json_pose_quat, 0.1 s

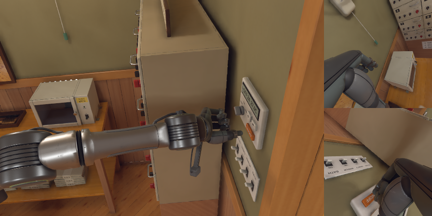R 657 -816 1384, 79 -55 -26, 39 79 -47, 0, tips 25 52 96, 21 57 148, 7 52 89, -12 48 79, -26 46 71. L 438 654 1498, 0 0 -100, -100 0 0, 114, tips 18 13 147, 25 -124 148, 5 -124 149, -15 -125 145, -33 -123 122. Camera 88 -1088 1907, 58 58 -57, 67 -74 -8
{"right": {"position": [0.657, -0.816, 1.384], "rotation": [0.516, 0.039, 0.794, -0.319], "gripper": 0.000, "thumb": [0.025, 0.052, 0.096], "index": [0.021, 0.057, 0.148], "middle": [0.007, 0.052, 0.089], "ring": [-0.012, 0.048, 0.079], "little": [-0.026, 0.046, 0.071]}, "left": {"position": [0.438, 0.654, 1.498], "rotation": [0.001, 0.707, -0.707, -0.001], "gripper": 0.114, "thumb": [0.018, 0.013, 0.147], "index": [0.025, -0.124, 0.148], "middle": [0.005, -0.124, 0.149], "ring": [-0.015, -0.125, 0.145], "little": [-0.033, -0.123, 0.122]}}

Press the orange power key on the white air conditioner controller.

{"right": {"position": [0.661, -0.821, 1.384], "thumb": [0.025, 0.052, 0.095]}}
